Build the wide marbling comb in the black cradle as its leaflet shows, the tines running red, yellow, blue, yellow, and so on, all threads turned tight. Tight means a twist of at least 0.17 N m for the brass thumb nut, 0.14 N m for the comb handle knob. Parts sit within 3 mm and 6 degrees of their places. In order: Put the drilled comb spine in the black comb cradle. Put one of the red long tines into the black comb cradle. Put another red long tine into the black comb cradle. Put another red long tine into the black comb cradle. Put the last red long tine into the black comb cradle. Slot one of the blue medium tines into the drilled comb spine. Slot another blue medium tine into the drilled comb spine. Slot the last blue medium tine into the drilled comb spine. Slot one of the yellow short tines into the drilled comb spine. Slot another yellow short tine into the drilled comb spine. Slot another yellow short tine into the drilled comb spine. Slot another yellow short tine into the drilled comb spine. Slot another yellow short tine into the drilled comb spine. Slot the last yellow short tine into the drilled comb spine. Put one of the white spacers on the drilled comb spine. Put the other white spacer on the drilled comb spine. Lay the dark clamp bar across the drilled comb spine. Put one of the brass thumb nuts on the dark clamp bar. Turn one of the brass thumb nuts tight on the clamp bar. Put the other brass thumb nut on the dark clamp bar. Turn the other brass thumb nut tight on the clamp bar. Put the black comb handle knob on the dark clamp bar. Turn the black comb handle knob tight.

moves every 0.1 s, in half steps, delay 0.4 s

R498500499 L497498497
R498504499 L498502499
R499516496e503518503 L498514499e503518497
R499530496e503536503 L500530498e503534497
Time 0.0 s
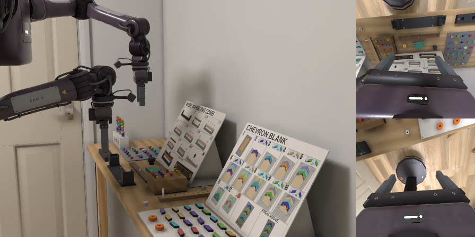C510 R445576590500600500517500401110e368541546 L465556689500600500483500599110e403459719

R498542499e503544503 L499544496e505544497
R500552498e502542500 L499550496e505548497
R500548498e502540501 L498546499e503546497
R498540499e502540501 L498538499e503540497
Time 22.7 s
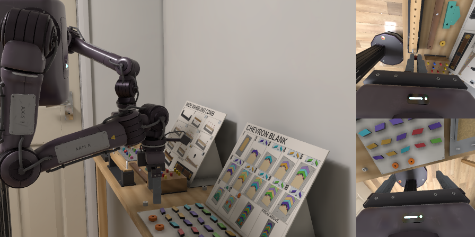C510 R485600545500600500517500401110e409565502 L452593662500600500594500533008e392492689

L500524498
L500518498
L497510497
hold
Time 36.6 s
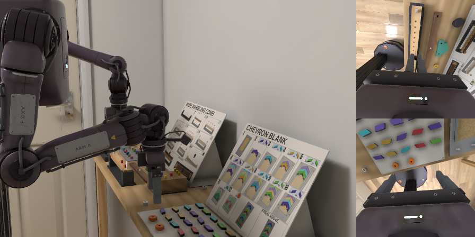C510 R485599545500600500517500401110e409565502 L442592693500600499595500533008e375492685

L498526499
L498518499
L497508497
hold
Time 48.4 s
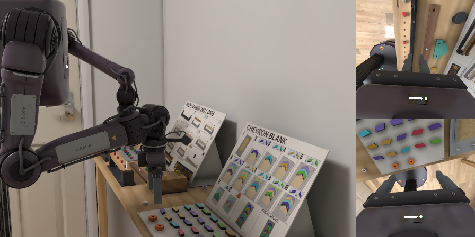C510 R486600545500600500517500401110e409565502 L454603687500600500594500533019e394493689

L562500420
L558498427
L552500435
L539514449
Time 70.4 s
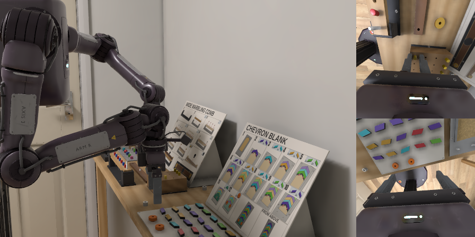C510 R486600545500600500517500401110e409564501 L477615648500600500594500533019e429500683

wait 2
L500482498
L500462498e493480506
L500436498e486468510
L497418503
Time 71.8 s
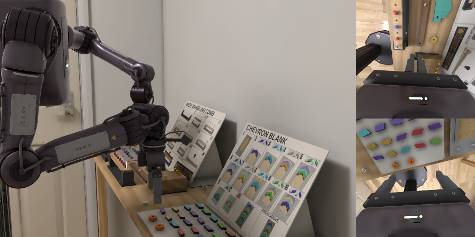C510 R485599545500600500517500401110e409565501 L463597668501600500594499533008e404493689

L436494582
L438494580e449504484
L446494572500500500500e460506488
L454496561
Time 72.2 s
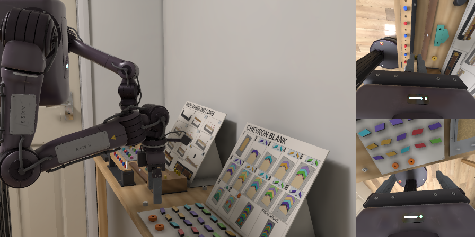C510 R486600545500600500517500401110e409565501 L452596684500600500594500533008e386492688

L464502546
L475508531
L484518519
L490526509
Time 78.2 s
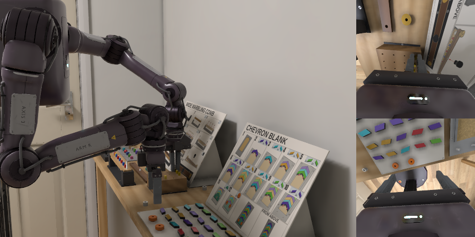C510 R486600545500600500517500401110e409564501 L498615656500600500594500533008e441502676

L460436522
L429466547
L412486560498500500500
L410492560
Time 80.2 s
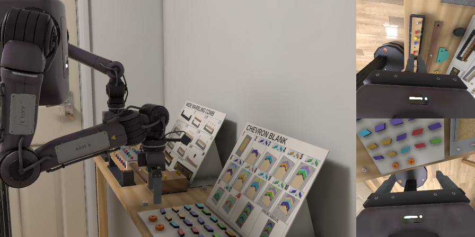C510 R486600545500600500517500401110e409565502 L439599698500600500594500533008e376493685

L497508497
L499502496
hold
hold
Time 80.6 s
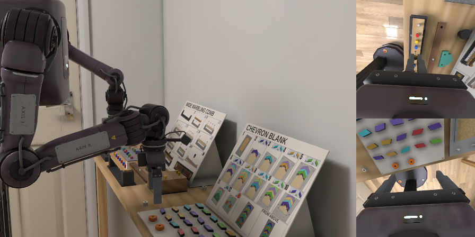C510 R486600545500600500517500401110e409565502 L439605699500600500594500533008e379492686

L499512496
L499526496
L498526499
L498520499500500500511
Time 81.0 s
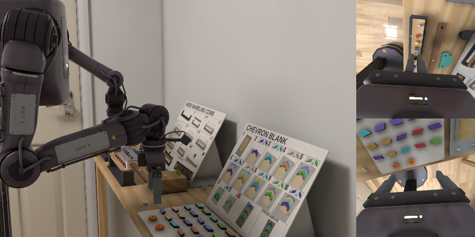C510 R485600545500600500517500401110e409565502 L439606699500600500594500533008e379492686

hold
hold
L500498498
hold
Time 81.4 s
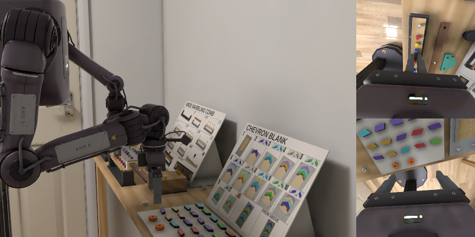C510 R486600545500600500517500401110e409565502 L439612699500600500595500533008e383493687

hold
L498498499
hold
hold
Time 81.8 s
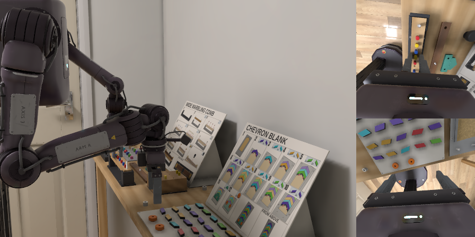C510 R486600545500600500517500401110e409565501 L439612699500600500594500533019e384493687

hold
L499482496
L502466493
L522458480
L543456464
L563472449
L575490440
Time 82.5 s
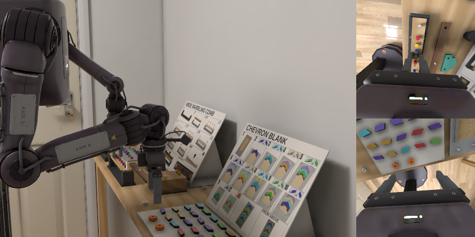C510 R486600545500600500517500401110e409565501 L439608698500600500594500533019e381492687

L579498437
L578498435
L578498435
L576498435
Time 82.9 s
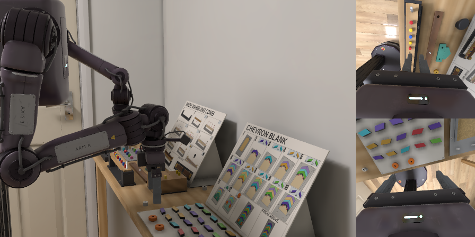C510 R485600545500600500517500401110e409565502 L452603688500600500594500533019e390493688

L578498435e594502488
L579498437e595498482
L581496436
L579496437
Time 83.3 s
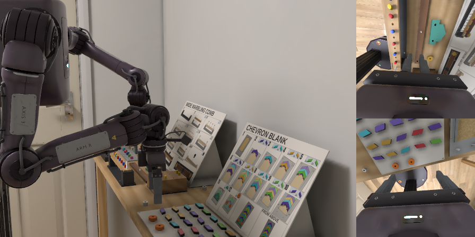C510 R486600545500600500517500401110e409565501 L468603676500600500594500533019e409494689

L572498441
L563502447
L547514459
L532526471
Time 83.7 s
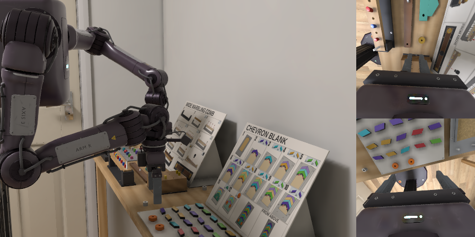C510 R486600545500600500517500401110e409565501 L486603661500600500594500533019e429494683

L516536483
L504542493
L500536498
L498522499
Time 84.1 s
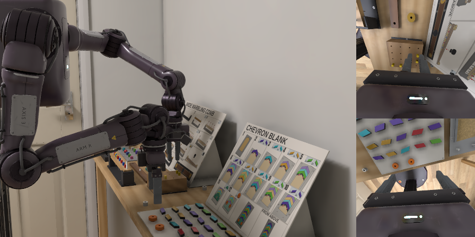C510 R486600545500600500517500401110e409565501 L499605651500600500594500533019e442498676

L498508499
hold
hold
L498498499500500498481
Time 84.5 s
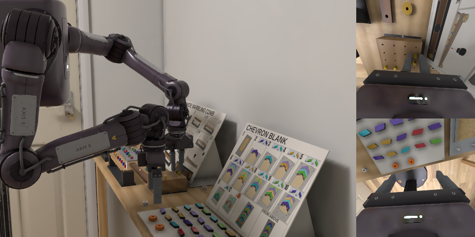C510 R486599545500600500517500401110e409565501 L500614650500600500594500533019e444502674

hold
hold
hold
hold
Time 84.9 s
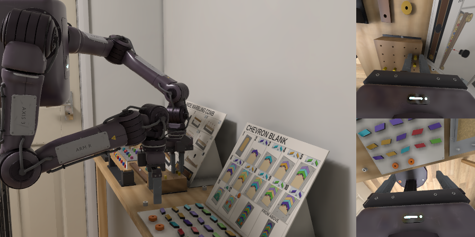C510 R486600545500600500517500401110e409565501 L500614650501600499594500533019e444502674

hold
hold
hold
L499482496
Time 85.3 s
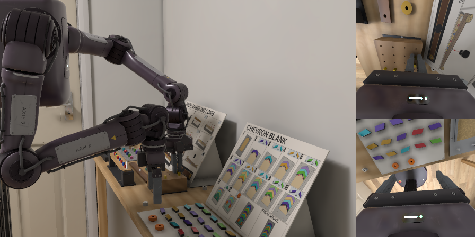C510 R486600545500600500517500401110e409565501 L500614650501600499594500533008e443502674

L499462496
L500436498e492466510
L492418502
L462434522500500502500
L430464542
L415484555
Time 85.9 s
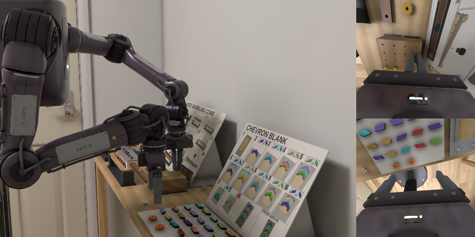C510 R486600545500600500517500401110e409565501 L500609650501600499594499533008e442498676

L411492558
L411496558
L413496555
L411496556
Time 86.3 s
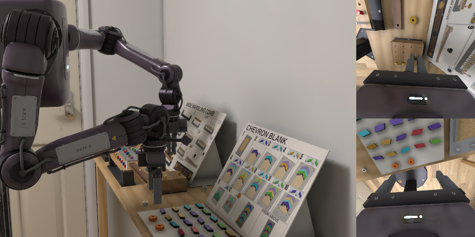C510 R486599545500600500517500401110e409565501 L488597658501600500594499533008e427493684

L411494556
L411494558
L415494555
L424496548
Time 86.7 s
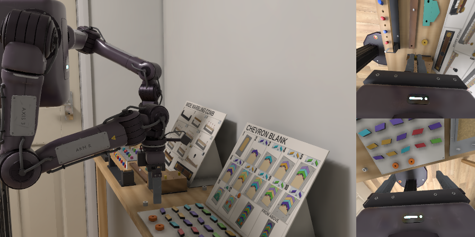C510 R486600545500600500517500401110e409565502 L468596672501600499595500533008e405493689

L434498542
L450502531
L466508521
L478518512
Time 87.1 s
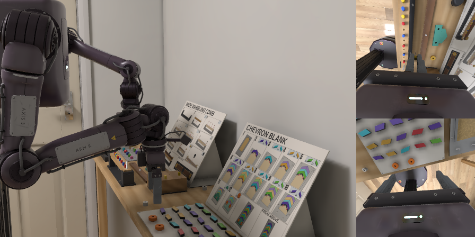C510 R485599545500600500517500401110e409565502 L450595684501600499595500533008e384493687

L487526505
L494530501
L498530499
L498526499
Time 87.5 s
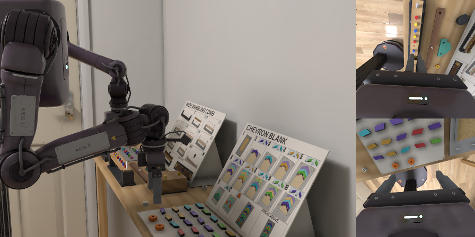C510 R485600545500600500517500401110e409565502 L442598690500600499595500533008e377493686

L498518499
L500508498
hold
hold
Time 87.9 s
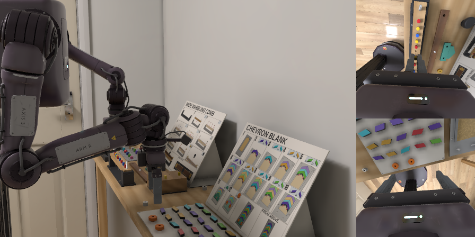C510 R486600545500600500517500401110e409565502 L441605691500600500594500533008e380493687

hold
L497512497
L498526499
L498526499
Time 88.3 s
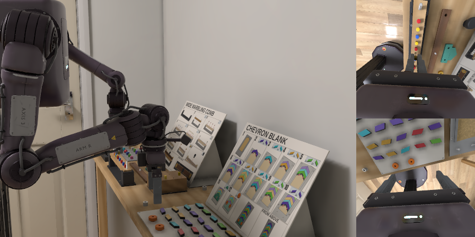C510 R485600545500600500517500401110e409565502 L441606691500600500594500533008e381493687

L500520498500500500512
hold
L499500496
hold
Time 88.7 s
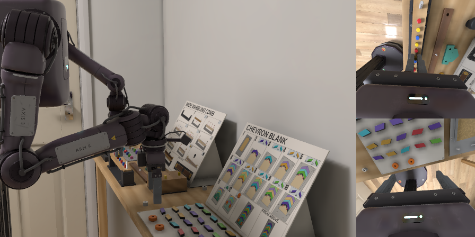C510 R486600545500600500517500401110e409565502 L441611691500600499595500533008e384493687

L498498499
hold
hold
hold
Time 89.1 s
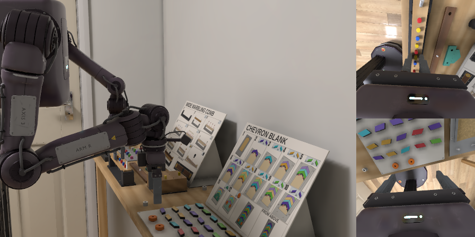C510 R485600545500600500517500401110e409565502 L441612691500600500595500533020e385493688

L500482498
L502464493
L517456471
L535458444
L551474425
L559492415
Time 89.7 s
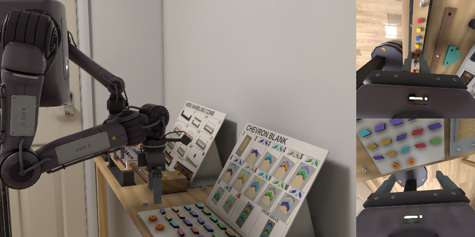C510 R486600545500600500517500401110e409565502 L441609691500600500594500533020e382493687

L562498412e587502511
L560498412e594500505
L560498412
L558498411
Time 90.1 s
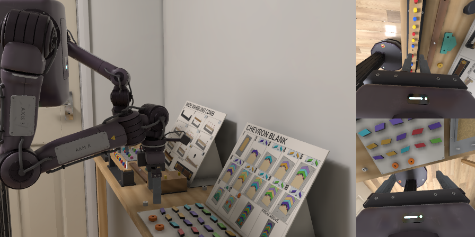C510 R485600545500600500517500401110e409565502 L452603675501600500594499533020e391493689

L557498409
L562498410
L559500417
L551502423
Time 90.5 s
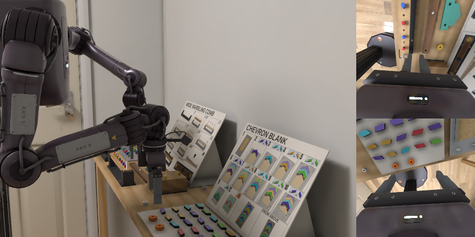C510 R486600545500600500517500401110e409565501 L464603658500600500594500533020e411494688

L540510438
L528524456e556510469
L514536476e537516476
L506544490e519524485
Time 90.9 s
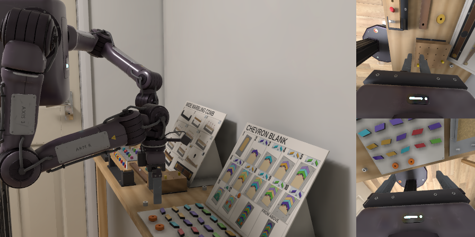C510 R486600545500600500517500401110e409565501 L479603637500600500594500533020e432497682

L500538498e512520489
L498524499
L498510499
hold
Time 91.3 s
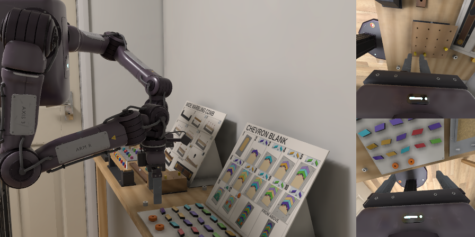C510 R486600545500600500517500401110e409565501 L483610631500600500594500533020e440501677

hold
L500498498500500500480
hold
hold
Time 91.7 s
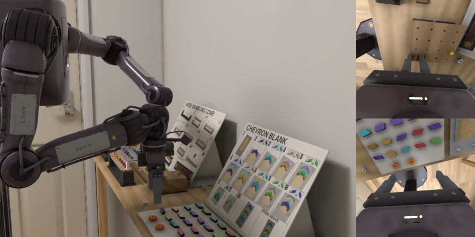C510 R486600545500600500517500401110e409565501 L483615631500600500594500533020e441503676

L498498499
hold
hold
hold
hold
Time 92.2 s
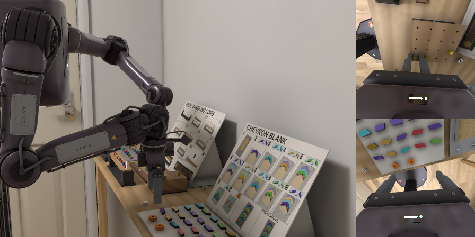C510 R486600545500600500517500401110e409565501 L483615631500600500595500533013e441503676

L500482500
L500460498
L500432498
L497416503
L471436532
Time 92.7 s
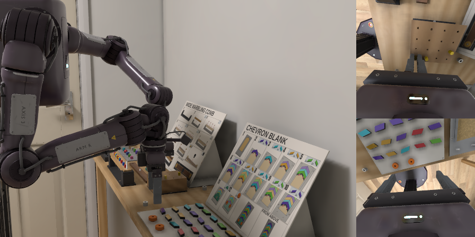C510 R486600545500600500517500401110e409565501 L483614631500600500595500533008e441502676

L444468566
L430486582
L429492586
L431494586
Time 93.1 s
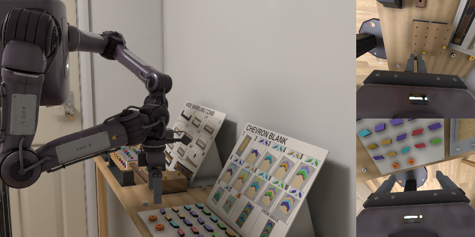C510 R486600545500600500517500401110e409565501 L481599634501600500595499533008e434496681

L434494583
L434494581
L434494581
L437494576
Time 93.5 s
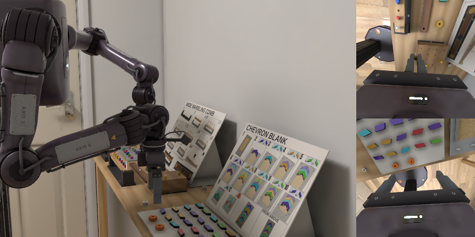C510 R485599545500600500517500401110e409565501 L466597654501600499594500533008e409494689

L443496568
L456502553e451500488
L468508537e471504491
L481516521e491502496
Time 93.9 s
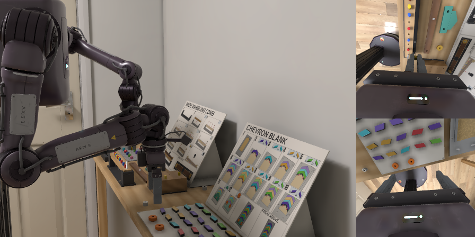C510 R485600545500600500517500401110e409565501 L452595672500600499595500533008e388492688

L488524511e504502499
L495530505
L498532500502500500500
L497526497
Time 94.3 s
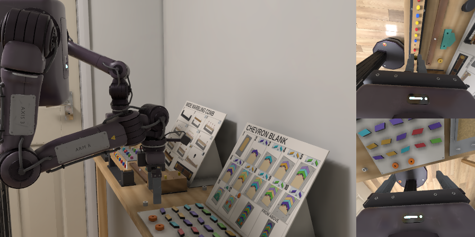C510 R485599545500600500517500401110e409565502 L445597681500600499595500533008e380492687

L500518498
L498510499
hold
hold
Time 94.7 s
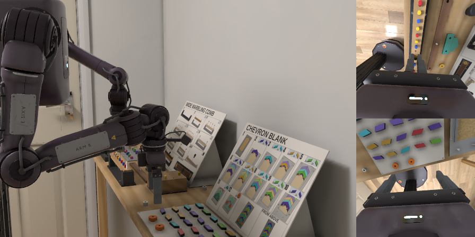C510 R486600545500600500517500401110e409565501 L444604683500600500595500532008e383492687

hold
L499512496
L499526496
L500526498
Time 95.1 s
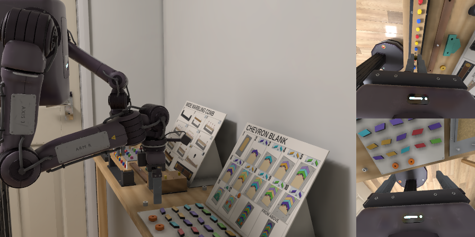C510 R486600545500600500517500401110e409565501 L444606683500600500595500533008e384492688

L498520499500500500511
hold
hold
L499498496
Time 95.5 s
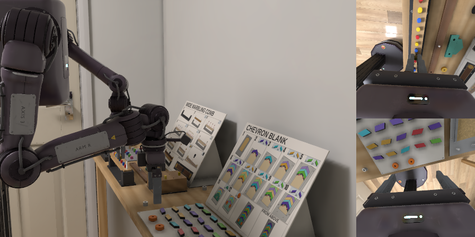C510 R486600545500600500517500401110e409565501 L444611683500600500595500533008e387493688

L500500498
hold
hold
hold
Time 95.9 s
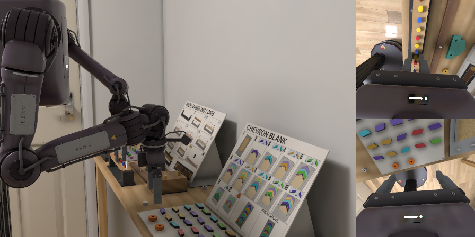C510 R485599545500600500517500401110e409565501 L444612682500600500595500533019e388493688

L498482499
L500466494
L519456477
L539454457
L555472439
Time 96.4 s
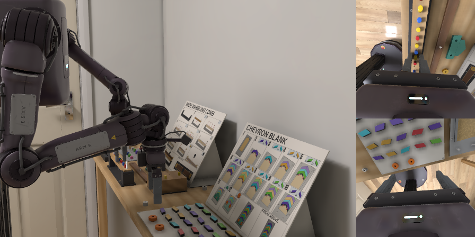C510 R486600545500600500517500401110e409565501 L444612683500600500595500533019e387493688

L564490428
L570498426
L568500425e598504498
L568498425e601500491
